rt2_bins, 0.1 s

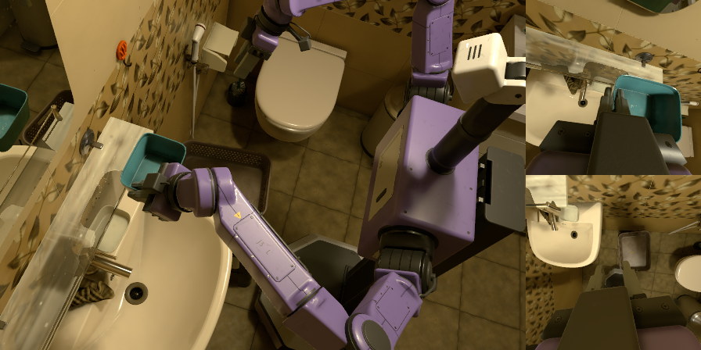R 529 -95 1243, 29 24 -93, 25 -95 -16, 34. L 623 276 1234, 69 -12 -72, 0 -99 16, 9. Camera 420 643 2085, -1 -50 -87, -95 -26 17

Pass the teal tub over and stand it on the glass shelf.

0 128 128 128 128 128 128 164 142 135 126 128 128 128 238
